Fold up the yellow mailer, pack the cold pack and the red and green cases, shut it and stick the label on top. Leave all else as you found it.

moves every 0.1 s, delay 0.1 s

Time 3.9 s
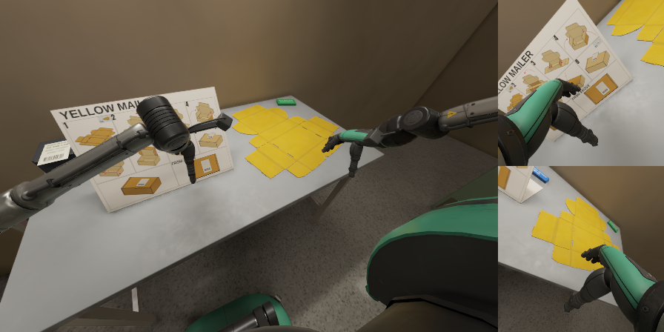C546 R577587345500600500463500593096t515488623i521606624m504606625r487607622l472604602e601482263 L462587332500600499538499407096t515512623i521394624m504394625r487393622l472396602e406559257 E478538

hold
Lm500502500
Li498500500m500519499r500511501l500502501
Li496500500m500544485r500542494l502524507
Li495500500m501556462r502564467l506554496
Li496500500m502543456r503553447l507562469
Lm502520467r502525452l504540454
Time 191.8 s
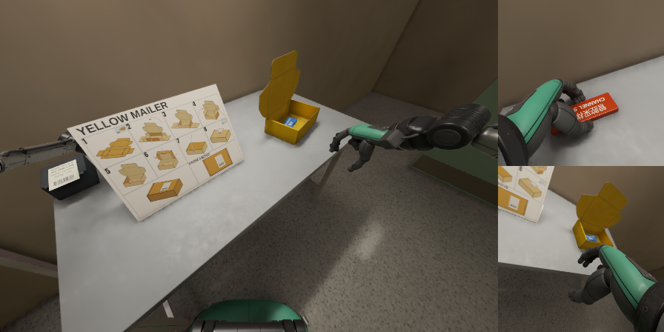C547 R568582336489599511469487594060t515510624i523585626m506584625r490540566l478539559e626542237 L366618383521591536570512430045t517485625i524425625m506425625r490460566l479461559e390542274 E500538

Lt499481497i499507499m500507498l500500497
Lt499481497i499509499m500509498r500500497
Lm500510498r500500497l501499497
hold
Li499509498r500500497l501499498
Ll500500498
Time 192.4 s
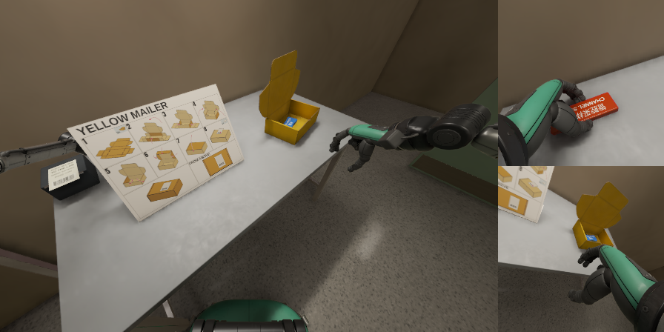C547 R568582336489599511469487594060t515510624i523585626m506584625r490540566l478539559e626542237 L366618383520591536570512430043t517483625i524426626m507425625r490460561l479460555e390542274 E500538

L498491496r500499497l500500498
L495475491
L497458490500501500500t501481496r500499498l500499498
L505450492499503499500
L514447497497506499500
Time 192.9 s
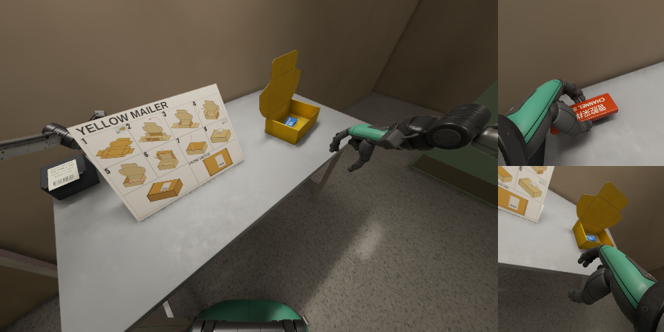C547 R568582336489599511469487594060t515510624i523585626m506584625r490540566l478539559e627542237 L366605380521591535569511429043t516483625i523426625m507425625r490459557l479459552e384535267 E500538

L520446501497507498500r499499499l500499499e494478491
L525445502497508498500e496480493
L526445501497507499500e497483493
L529447498497507499500r500498499e498485495
L532449497497507499500e500484496
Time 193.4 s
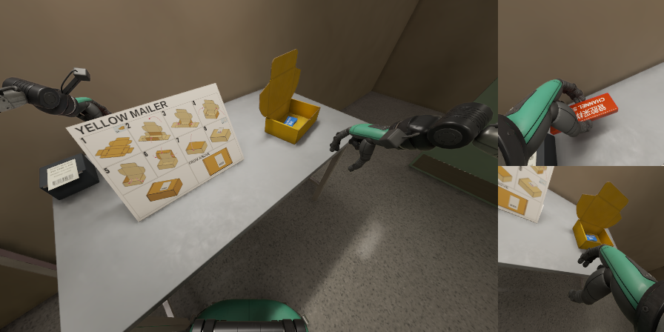C547 R568581336489599510469487594060t515510624i523585626m506584625r490540566l478539559e627542236 L378578379527592527561506421043t516483624i523426625m507425625r490458556l478458551e382525262 E500538

L535450495498507499500e499483496
L537454493498507500500
L539457490498506500500
L542460489498506501500
L545465486499506501500
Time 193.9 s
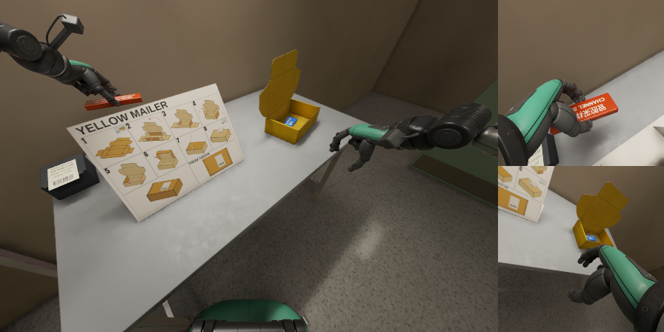C547 R568582336489599510469487594060t515510624i523585626m506584625r490540566l478539559e627542237 L397555376529593521551503414043t516483624i523426625m507425625r490457556l478458551e382518260 E500538

L548469484499506501500t502482497
L551475481500505502500e502487497
L553482479500505502500e503487499
L554490478501505502500e502490498
L554496477501506502500
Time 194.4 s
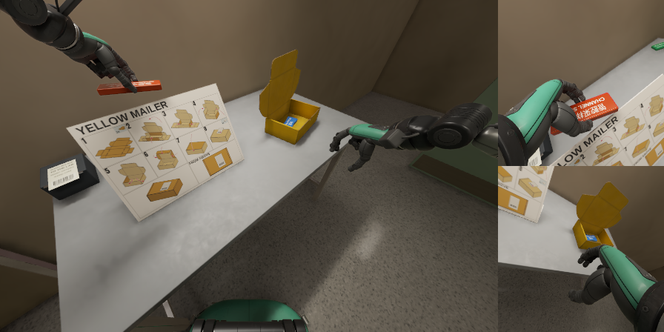C547 R568582336489599511469487594060t515510624i523585626m506584625r490540566l478539559e627542237 L423544366528594519543505410043t517483625i523426625m506425625r490457556l478458551e383513259 E500538

L553503476501505502500
L552510476501505501500
L552517477501505501500
L550522478501505501500e507495509
L548526479501505500500
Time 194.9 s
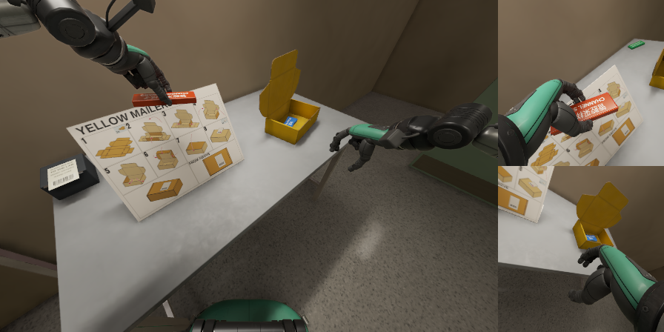C547 R568582336489599511469487594060t515510624i523585626m506584625r490540566l478539559e627542237 L450550355527595518535508407043t517483625i523426625m506425625r490457556l478458551e385511262 E500538

L546530480502506500500
L543536481502506499500
L541539483502506498500e511505517
L538542485501506498500e513506519
L536544486501506497500e513511520
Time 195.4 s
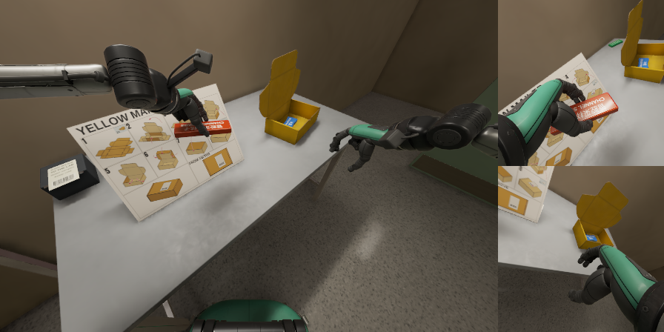C547 R568582336489599510469487594060t515510624i523585626m506584625r490540566l478539559e627542237 L472568346530594518526511404043t517483625i523426625m506426625r490457556l478458551e390513270 E500538

L534547488502506496500e513516521
L531549491502507496500
L522537494501506497500
L510518497501503498500
hold
